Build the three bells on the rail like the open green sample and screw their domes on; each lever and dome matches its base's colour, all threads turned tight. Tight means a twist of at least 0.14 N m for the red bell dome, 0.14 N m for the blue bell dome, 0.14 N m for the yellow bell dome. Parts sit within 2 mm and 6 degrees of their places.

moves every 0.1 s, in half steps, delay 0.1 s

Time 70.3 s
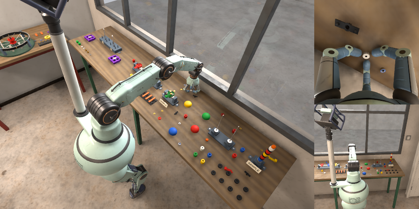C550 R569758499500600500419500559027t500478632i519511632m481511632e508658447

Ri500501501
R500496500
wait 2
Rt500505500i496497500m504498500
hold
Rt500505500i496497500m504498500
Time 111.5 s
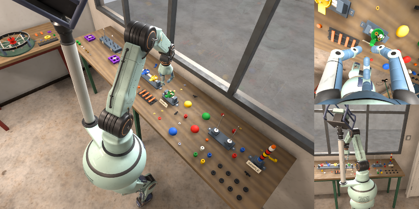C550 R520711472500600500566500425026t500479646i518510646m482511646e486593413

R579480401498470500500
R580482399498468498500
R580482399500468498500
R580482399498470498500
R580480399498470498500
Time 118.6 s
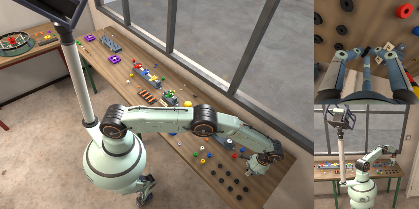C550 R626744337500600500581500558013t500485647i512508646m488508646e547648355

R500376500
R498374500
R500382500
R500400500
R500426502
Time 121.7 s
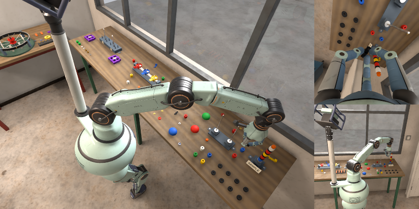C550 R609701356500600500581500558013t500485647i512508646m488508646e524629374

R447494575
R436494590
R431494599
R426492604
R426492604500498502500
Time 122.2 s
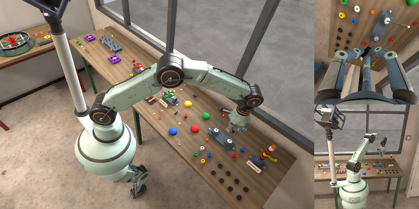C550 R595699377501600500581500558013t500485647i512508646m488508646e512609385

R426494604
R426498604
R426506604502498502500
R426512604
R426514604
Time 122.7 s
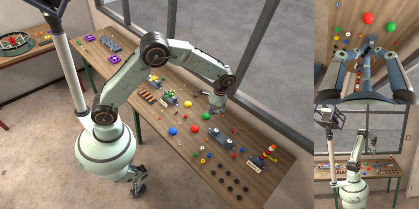C550 R573699408500600500580500559013t500485647i512508646m488508646e495595400

R426514604
R428516603
R428516603502498502500
R428516603
R428516601
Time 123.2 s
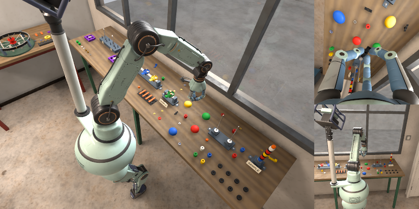C550 R553703436500600500580500560013t500485647i512508646m488508646e486591410

R428516601
R428516603500498500500
R428516603
R426516604502498502500
R426516602
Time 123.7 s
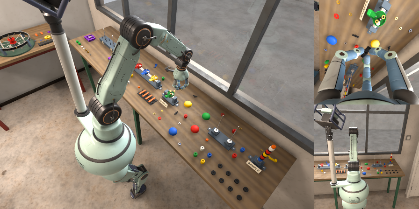C550 R535707461501600499579500561013t500485647i512508646m488508646e481592418

R426516604
R428516603
R428518603502498502500
R428520603
R426520604
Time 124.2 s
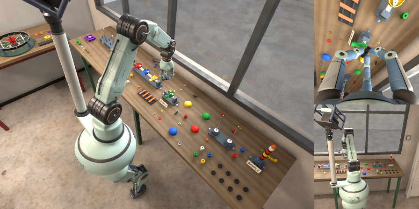C550 R514712492500600500579500562013t500485647i512508646m488508646e475598435

R428520601
R428520601502498502500
R428522601
R430520601
R428520603500498500500
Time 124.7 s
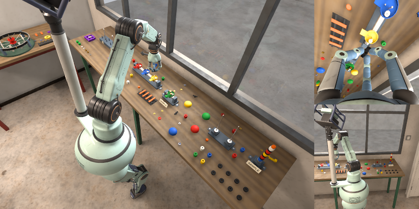C550 R494718519500600500578500563013t500485647i512508646m489508646e468610452

R428520601
R428522601
R428522601
R434520592
R442518580
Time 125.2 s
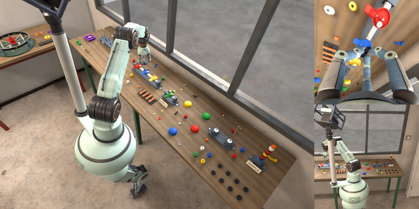C550 R476723544500600499578501563013t500485647i512508646m489508646e460627466

R460518557
R476516535
R491508516502498502500
R497502507
R500500502502500500500
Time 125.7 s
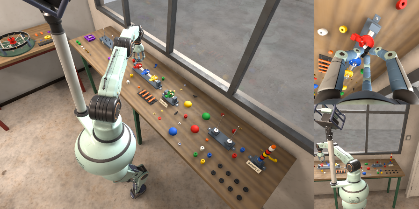C550 R466727558500600499577501564013t500485647i512508646m489508646e454644474

hold
hold
hold
hold
R502506500500494500500
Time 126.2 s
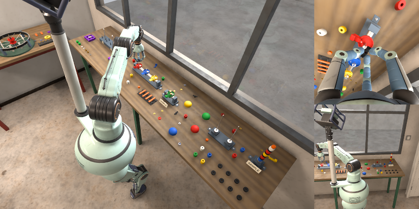C550 R467727558500600500577500564013t500485647i512508646m489508646e454644474

R500514500500488500500
R500516500500490500500
R500516500500494500500
R500516500
R500514500
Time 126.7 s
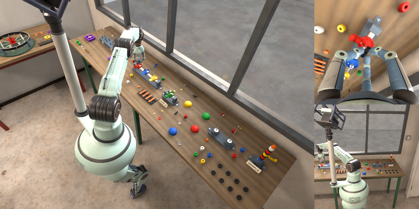C550 R467731558500600500573500569013t500485647i512508646m489508646e455645475

R500508500
hold
hold
hold
R500508500
R500518500
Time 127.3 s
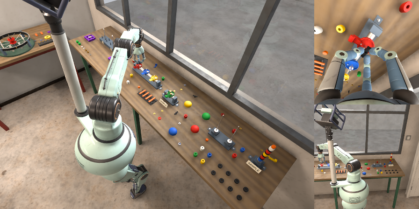C550 R467732558500600500573500569013t500485647i512508646m489508646e455646475

R500522500
R500520500
R500512500
hold
hold
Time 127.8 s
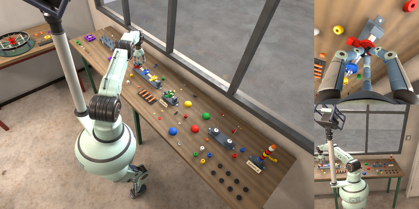C550 R467737558500600500573500569013t500485647i512508646m489508646e455649475

Rt500503499i499496499m499498500
Rt500501500i500499500m500499500
Rt500499500i501501500m499501500
Rt500497500i503502500m497502500
Rt500494500i505502500m495503500
Rt500493500i506502500m494502500
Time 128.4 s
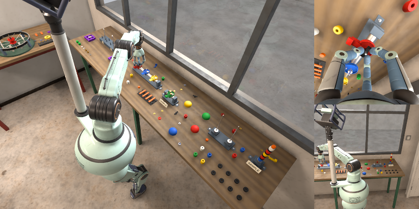C550 R467737558500600500573500569015t500484647i513510647m488508646e455649475

Rt500493500i504501500
Rt500493501i502500500
R500500500
R500490502t500499501
R500478500t500502500
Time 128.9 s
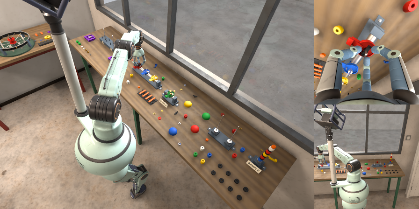C550 R467737558500600500573500569027t500477646i518511647m482510646e455649475

R500464500
R500458500
R500460500t500501500
R500468500
R500482500
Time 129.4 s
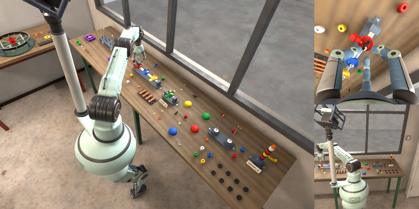C550 R467728558500600500573500569026t500478647i518511647m482511646e454644474

R500494500
hold
hold
hold
B500498500
B500495500
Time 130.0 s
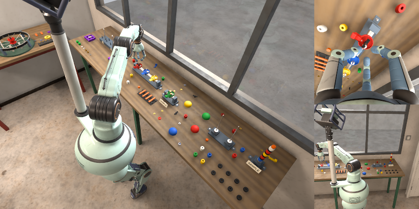C550 R467726558500600500573500569026t500479647i518511647m482511646e454643474

B500492500
B500489500
B500485500
B499482500
B499479500
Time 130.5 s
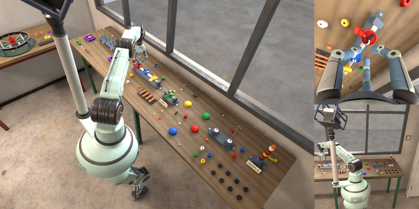C550 R470726554500600500573500569026t500479647i518511647m482511646e458643470

B500476500
B500474500
B500472500
B499470500
B499467500
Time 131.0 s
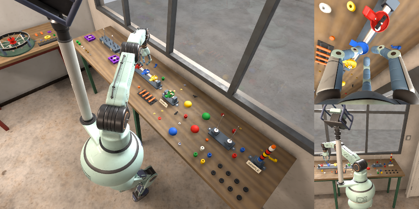C550 R480726542500600500573500569026t500479647i518511647m482511646e468643458

B499465500
B500464500
B500463500
B499462500
B499461500
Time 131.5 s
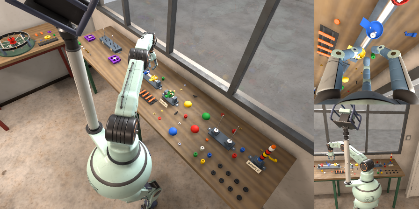C550 R492726528500600500573500569026t500479647i518511647m482511646e478643446

B499460500
B499460500
B499461500
B500462500
B500462500
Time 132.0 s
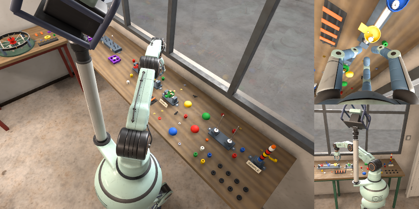C550 R506726510500600500573500569026t500479647i518511647m482511646e494643426

B499463500
B499464500
B499466500
B500468500
B500469500
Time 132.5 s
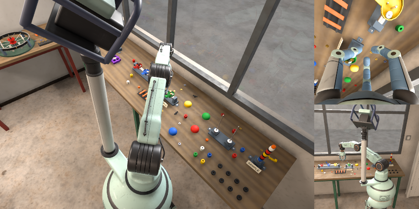C550 R519726495500600500573500569026t500479647i518511647m482511646e506643411

B500472500
B499474500
B499478501
B500480501
B500483500
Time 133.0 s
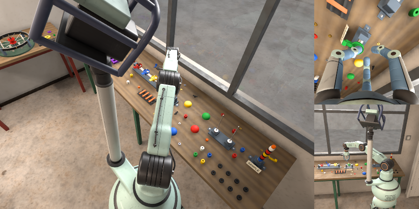C550 R526725486500600500573500569026t500479647i518511647m482511646e514643403

B500486499
B500489500
B500493500
B500496500
hold
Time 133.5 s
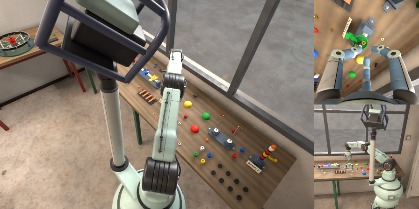C550 R531726481500600500573500569026t500479647i518511647m482511646e518643397

hold
hold
R510496490t500497500i503501500m497501501
R526490477
R549478458
R566472442500502500500m499501500
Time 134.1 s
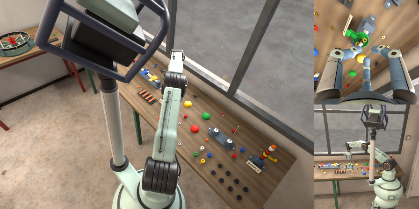C550 R533725479500600500573500569030t500477647i520511647m481511647e520639396

R580466428500504500500
R588462420500504500500
R590462419498506500500
R590462419498506500500
R590462419498506500500
